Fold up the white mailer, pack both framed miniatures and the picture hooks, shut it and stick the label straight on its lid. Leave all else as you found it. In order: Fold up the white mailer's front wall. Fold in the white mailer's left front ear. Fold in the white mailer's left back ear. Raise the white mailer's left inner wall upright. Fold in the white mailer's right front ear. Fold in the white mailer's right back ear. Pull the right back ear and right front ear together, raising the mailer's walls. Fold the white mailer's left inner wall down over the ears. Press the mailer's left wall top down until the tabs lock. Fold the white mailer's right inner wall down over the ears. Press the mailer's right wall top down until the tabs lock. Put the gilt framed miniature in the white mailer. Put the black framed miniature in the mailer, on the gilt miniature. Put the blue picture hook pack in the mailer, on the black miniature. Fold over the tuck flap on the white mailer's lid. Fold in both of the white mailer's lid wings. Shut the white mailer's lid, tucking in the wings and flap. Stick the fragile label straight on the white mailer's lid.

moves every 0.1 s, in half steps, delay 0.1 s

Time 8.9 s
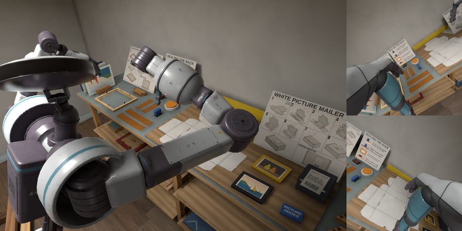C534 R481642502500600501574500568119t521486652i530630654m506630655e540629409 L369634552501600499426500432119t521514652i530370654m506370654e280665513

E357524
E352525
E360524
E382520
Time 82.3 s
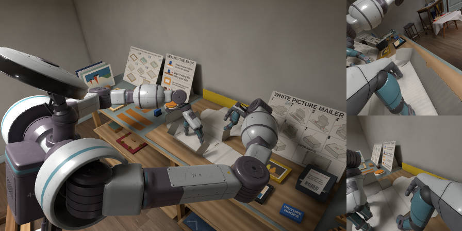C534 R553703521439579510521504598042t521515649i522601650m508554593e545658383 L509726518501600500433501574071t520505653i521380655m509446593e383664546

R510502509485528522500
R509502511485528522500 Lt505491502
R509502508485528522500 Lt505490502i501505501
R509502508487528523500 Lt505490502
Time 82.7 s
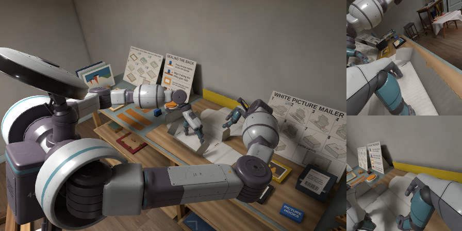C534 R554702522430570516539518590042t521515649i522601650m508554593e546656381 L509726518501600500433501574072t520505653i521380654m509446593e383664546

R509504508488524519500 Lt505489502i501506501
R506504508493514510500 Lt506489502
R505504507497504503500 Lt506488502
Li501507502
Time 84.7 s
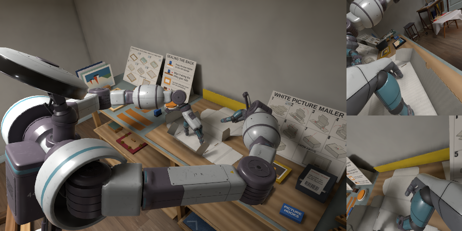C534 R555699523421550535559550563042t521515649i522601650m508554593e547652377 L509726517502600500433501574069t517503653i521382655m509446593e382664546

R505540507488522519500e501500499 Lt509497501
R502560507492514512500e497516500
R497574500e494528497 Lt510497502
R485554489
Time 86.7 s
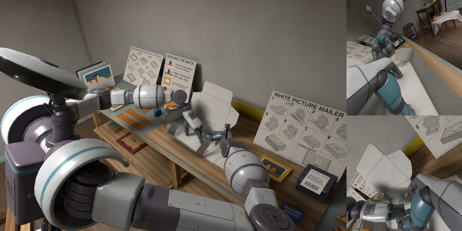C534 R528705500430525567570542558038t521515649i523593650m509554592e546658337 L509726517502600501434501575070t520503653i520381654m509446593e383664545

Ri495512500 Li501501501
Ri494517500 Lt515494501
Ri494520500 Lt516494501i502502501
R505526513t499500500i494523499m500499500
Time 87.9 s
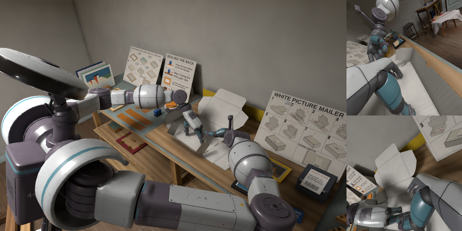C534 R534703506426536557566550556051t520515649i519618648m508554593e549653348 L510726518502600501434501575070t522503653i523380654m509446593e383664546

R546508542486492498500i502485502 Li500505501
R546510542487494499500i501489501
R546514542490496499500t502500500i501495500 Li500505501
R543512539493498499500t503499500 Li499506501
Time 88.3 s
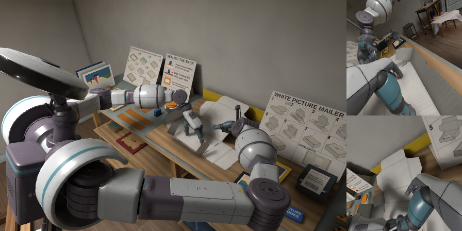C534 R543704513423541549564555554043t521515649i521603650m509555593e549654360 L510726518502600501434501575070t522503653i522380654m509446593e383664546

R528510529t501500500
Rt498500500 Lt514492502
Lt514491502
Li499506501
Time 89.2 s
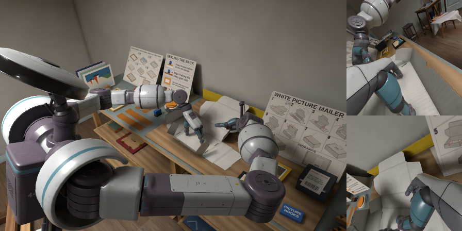C534 R547704517423542548564555554043t521515649i522602649m509555593e549654364 L510726517502600501434501576070t522503653i521381654m509446593e383664546

R502508507
hold
hold
R526492481e503486479 Lt514489502
R543480456e507480457
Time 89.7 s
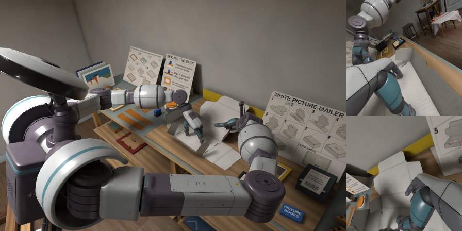C534 R548704515423542548564555554043t521515649i522602649m509555593e549653363 L510726518502600501434501575070t522503653i521381654m509446593e383664545

R543492436495494490500 Lt513489502
R520524437492488482500 Lt513489501i500508501
R504546457494490483500 Li500508502
R491558481495494490500
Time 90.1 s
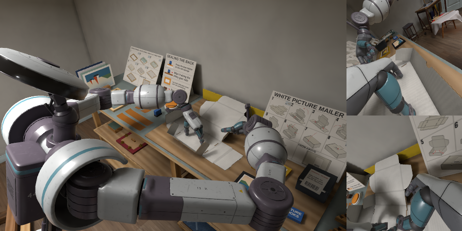C534 R554706502425551543566551555043t521515649i522602649m509555593e550651352 L510726517502600501434501575069t522503653i521382655m509446593e383665546

R472536507496496496500
R464500527e502488515
R458484543e504482528 Lt513488502
R457490550e503488535
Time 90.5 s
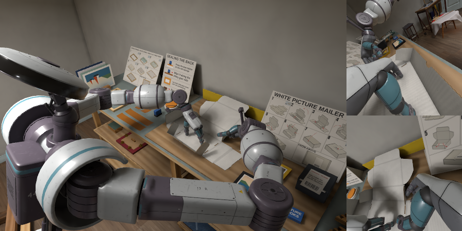C534 R546707505426553541567550556043t521515649i522602649m509555593e550650355 L509726518502600500434501575069t522503653i521382655m509446593e383664545

R460508555e500500544
R467520559
R476534559 Li501508501
R485544554 Li501508500
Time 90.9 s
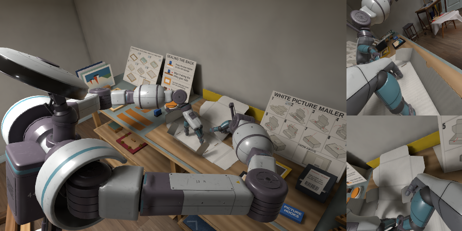C534 R538709516426553541566550556043t521515649i522601649m509555593e549651365 L509726518502600500434501575069t521503653i521382655m509446593e383664546

R495548541i500499501 Lt513487502
R501542528
R506506503
R509468476e509474467
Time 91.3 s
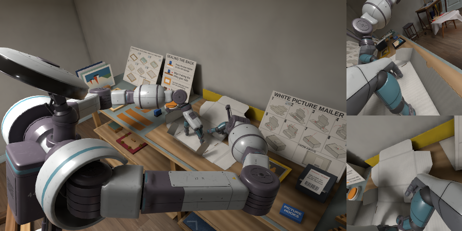C534 R537715520425553540566550556042t521515649i522600650m509555593e548655369 L510726518502600501434501575069t522503653i521381654m509446593e383664546

R521454457e512466449
R529466451i500501500e509476446
R542486452e505490450 Li500508502
R555490461 Li501508502
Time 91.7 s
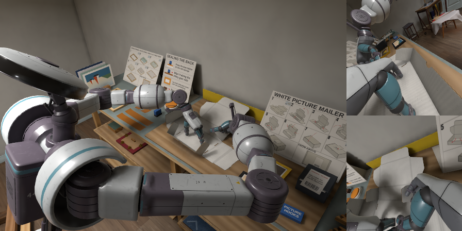C534 R542707509426553541567550555042t521515649i522601650m509555593e550649359 L509726518502600501434501575069t521503653i521382654m509446593e383664545

R561492493
R554492527
R536498549500502506500 Li501507501
R515512555502506513500
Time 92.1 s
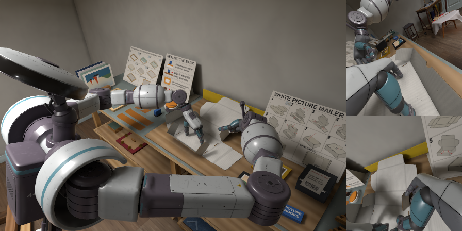C534 R552704511425552541566551555042t521515649i522601650m509555593e550650362 L509726518502600501434501575069t521503653i521382655m509446593e383664545

R498524550504508517500
R488528543504510517500e494522527
R490520529503508511500
R498512514
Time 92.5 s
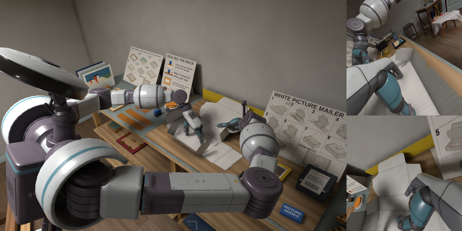C534 R550707519423543547563556553042t521515649i522601650m509555593e548655368 L509726518502600501434501575068t521503653i521382655m509446593e383664546

Lt513488501i501507501
hold
hold
hold
R503516506496498502500
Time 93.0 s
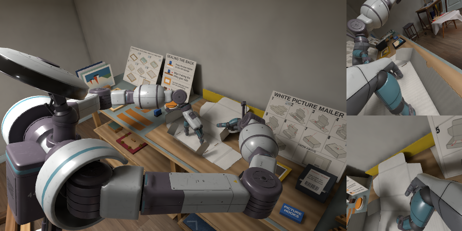C534 R550707519423542547563556553042t521515649i522601650m509555593e548655367 L509726518502600500434501575069t522503653i521382655m509446593e383664546

R499522504
R490518496500500500500
R480506487504502498500
R474494478508504500500
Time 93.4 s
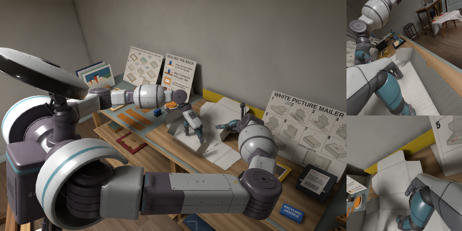C534 R547709517423543547563556553042t521515649i522601650m509555593e548656365 L509726518502600500434501575069t522503653i522382655m509446593e383664546

R471488479510506501500
R471490479513508504500i500500499e501496446 Lt512487502
R468494479514508505500
R468500476514508505500
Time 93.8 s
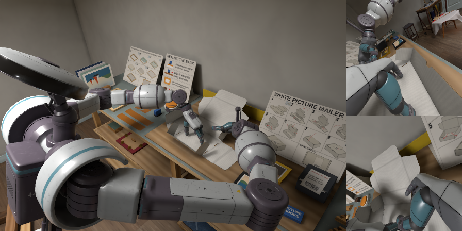C534 R540705512425537555566551555043t521515649i522602650m509555593e549655354 L509726518502600500434501575069t522503653i522382655m509446593e383664545

R465506473514508505500i499499500m500500499
R465510473514508505500
R466516475513506507500i498498500
R469522477513506507500 Li500506501
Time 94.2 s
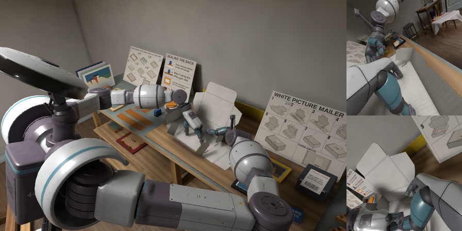C534 R533704506428529563568546557043t521515649i522601650m509555593e547657343 L509726518502600501434501575069t522503653i521382655m509446593e383664545

R472526480512506505500e494510468
R483522489506504505500
hold
Ri498502500 Li501506502
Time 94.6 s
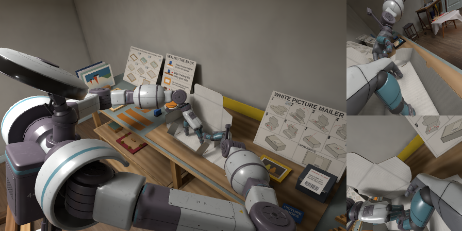C534 R529705502429524566569543558041t521515649i522599650m509555593e547658339 L509726518502600501434501575069t521503653i521382654m509446593e383664546

hold
Ri498503500
R505514507 Lt513487502
R503524506
R502536504496498502500i498503500 L492558500
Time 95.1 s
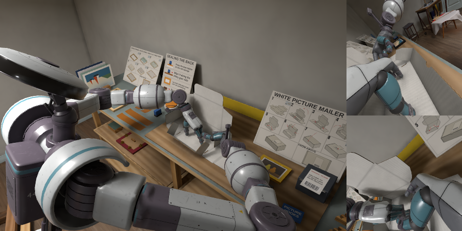C534 R529705502429524566569543558042t521515649i522599650m509555593e547658339 L509726518502600501434501575068t521502653i521382655m509446593e383664546

R502536504i498505499 L487528502488496495500i501506500e473514500
L483486504489494498500e466492507
R506526505i496513499 L482446505491494498500e464476513
R503524503495500506500i495517500 L485412505496494499500t499502500i500497500
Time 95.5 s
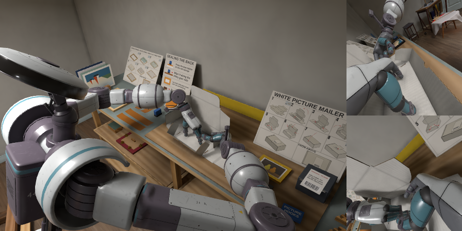C534 R528707503429525566570541559037t521515649i524590649m509555593e546658339 L506723518501600499433502574054t532491655i522388655m509446593e379661547

Ri494519500 L474418484499496501500t490510499i499494499
Rt499500500i494520500 L460440461500496503500t489511498
Ri494520499 L452472440
Rt499500500i493520498 L448494430i500499500e455490508
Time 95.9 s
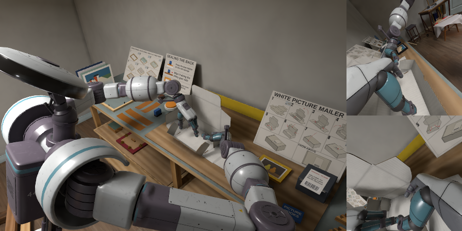C534 R528707502429526566570541559039t521515649i523595650m509555593e547658339 L499707512501600500430501572066t523500654i521383655m509446593e372655550

Ri493520498 L446512423499500501500e458496505
L446514423e460500502
Rt501500500i493520497m500500501 L459534438
Ri492519497 L477560463
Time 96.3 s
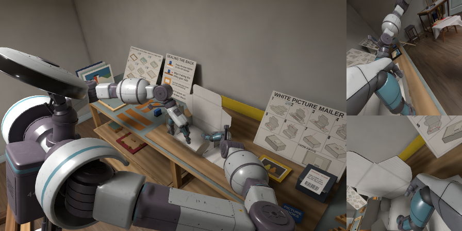C534 R528706502430526566570540559041t520515649i523599650m509555593e547657339 L487707496501600500430501572068t522502653i521382655m509446593e363655550

Rt501500500m500499500 L497578489
Ri492518497 L513574509
L526550522
Ri492518497 L534518528
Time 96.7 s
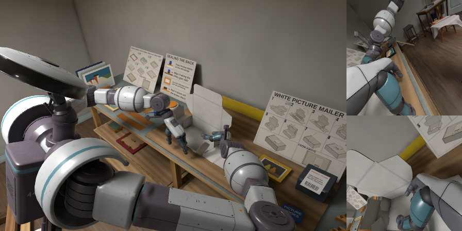C534 R528706503430526566570539559042t521515649i522600650m509554593e547657339 L486721493501600499430501572068t522502653i521382655m509446593e364662549

L535492530e524490503
Ri491518497 L532480527
L523486519
Ri491519497m499500499
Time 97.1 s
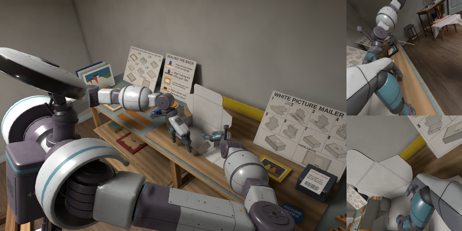C534 R528706502430526566570539559042t521515649i522600650m509554593e547658339 L492718498501600499431501572068t522502653i521382655m509446593e368660549

hold
hold
Ri491518496
hold
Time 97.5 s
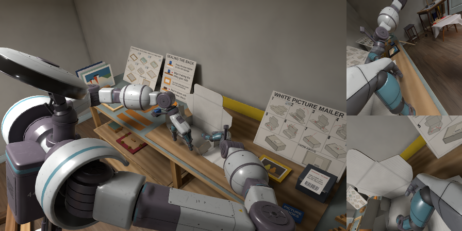C534 R528706503430526566570539559042t521515649i522601650m508554593e547658339 L492718499501600499430501572068t522502653i521382655m509446593e368660549

L506504503
Rm501500500
hold
Rm501500501
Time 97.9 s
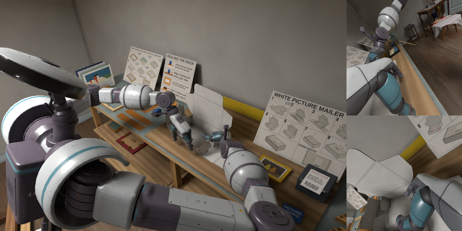C534 R528706502430526566570539559042t521515649i521601650m508554592e547658339 L492717498501600499430501572068t522502653i521382655m509446593e369660549

hold
hold
R507538501499500504500 L509502508
R507542501508502494500i491519497 L513500512501502501500
R507546501511502488500 L516498515501504501500
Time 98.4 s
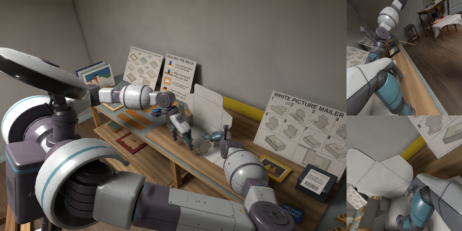C534 R528707502431527567572535560042t521515649i521601650m509554593e546659338 L493717499501600500430501572068t522502653i521382655m509446593e369659549

R501544501514502488500m499500500 L518498513
R499542501514502488500i492514497 L518496513499502501500
R496540499514502488500i493510497 L516498512
R499538499515502487500t497500500i493507497m500500499 L510500509
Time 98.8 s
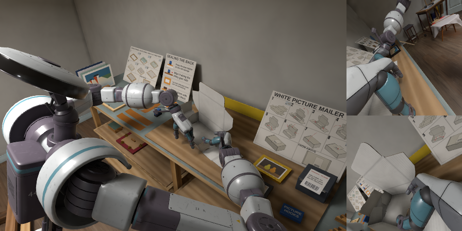C534 R529710502436529571576514563047t524515649i520610650m508554594e541672334 L496716501500600500432500573068t522502653i521382655m509446593e372659549

R501538501516502485500t497500500i494504498
R503538503512502492500t498500500i494500499 L507502507
R501538501507502501500t490501499i495497499 L510502509
R503536500t485500499i495495499 L510502509
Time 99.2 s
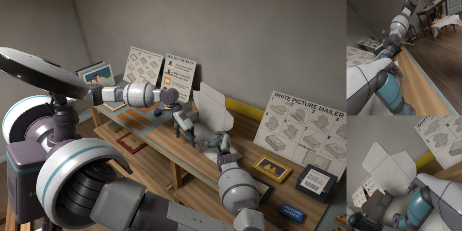C534 R528712502439528574577500564048t534515649i520612649m508554593e537679333 L497715502500600500432500573068t522502653i521382655m509446593e373659549

Rt482501499i495495499
Rt482501499i496494500m501501500
Ri496493500
R501536501t484500499i496493500
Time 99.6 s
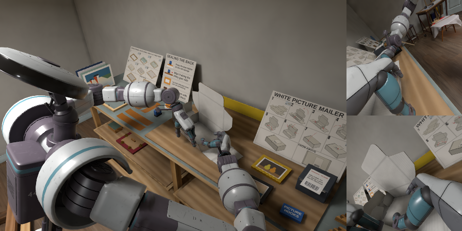C534 R528712502438527574577501564045t533515648i521607649m509555592e538677333 L497715503500600500432500573067t522502653i522382655m509446593e373659549

Rt486501500i497493500m500500501
Rt485501500 L501502501
Rt486502499i497494499
Rt486502499 L501502501
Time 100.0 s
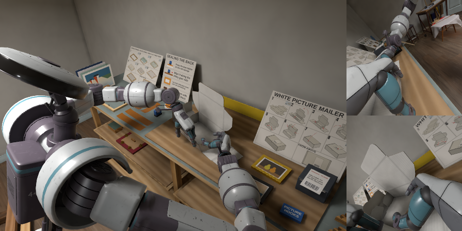C534 R528712502438527574577501564042t534516647i521602650m509555593e538677333 L497715503500600500432500573067t522502653i521382655m509446593e373659549

hold
Rt486501499i496497500
hold
Rt477511501i500498501m499498491
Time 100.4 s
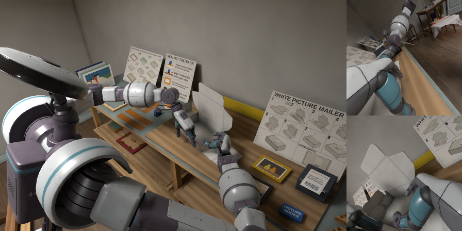C534 R528712502438527574577501564039t533518646i521600650m509555593e538677333 L497715503500600500432500573067t522502653i521382655m509446593e373659549

Rt473524500i500498500
Rm499497492
Rt475517498m498497494
Rm498495495
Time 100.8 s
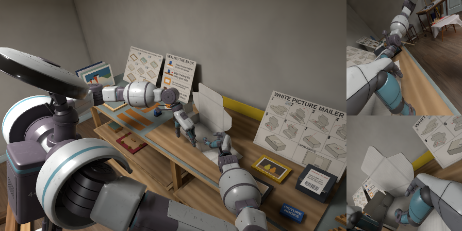C534 R529712501438527574577502564017t527538648i522598650m508553584e538677333 L497715503500600500432500573067t522502653i521382655m509446593e373659549

Rm499496494
Rm501498498
R503536503
hold
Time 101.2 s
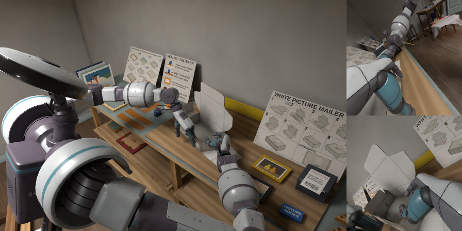C534 R528712502438527574577502564011t525543648i522599650m507549578e537679333 L497715503500600500432500573067t522502653i521382655m509446593e373659549

hold
hold
L498482509500516500500t499497500i500502500
L490460520500530500500t499493500i500506500
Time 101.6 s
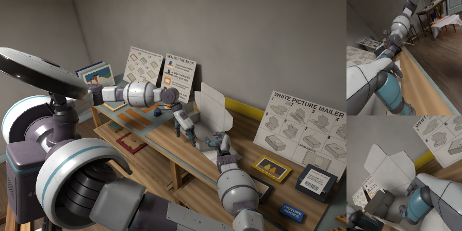C534 R528712502439527574577501563011t524542648i522599650m507549579e537680333 L497715503500600500433500574067t522502653i521382655m509446593e373658549

L482448546496528499500t499490500i500509500e492476506
L473454568491518498500t500490500i500510500e471478508
L467456589488506495500t500490496i500510496e452482508
L464462598487498493500t502490489i501510490e446490505
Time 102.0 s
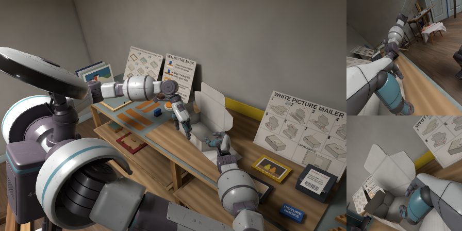C534 R528712502439527574577501563012t525542648i522599650m507549579e537680333 L492704513503600497446504584051t521490653i521393655m509446593e368654551

L466462605487496493500t502490484i502510485e449490505
L469468605487496493500t502493486i503509485e459492503
L482478608488494495500t501495491i501503492e477494501
L495486612491494495500t501495495i501503496e497494500
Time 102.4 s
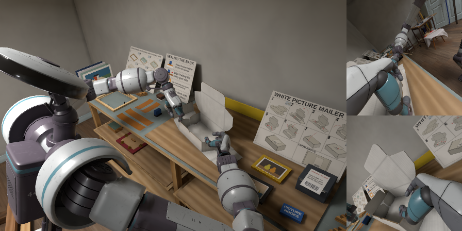C534 R528712502439527574577501563011t525542648i522599650m507549579e537680333 L485695533509599488444515582031t524478636i524408637m509446593e359652551

L506498612494494497500t500495497i499500503e518498501
L513506613496492499500t500490497i500507502m500500497e531500502
L519508612496492499500t500501500i500502498m499500500e543498501
L520508614496492499500t500499500i500500499m500500501e552494499
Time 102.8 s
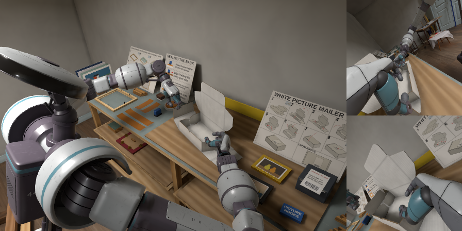C534 R528712502439527574577501563011t525542648i522599650m507549579e537680333 L485694556513598483441521578021t524470632i524411638m509446591e364652551

L522512612499492499500t501493499i502509495m500500498e562494497
L520524605499494499500t500502501i500499499m500500501e565498494
L517558576497496497500t500504501m500500501e556514492
L516590545497496497500e542530487
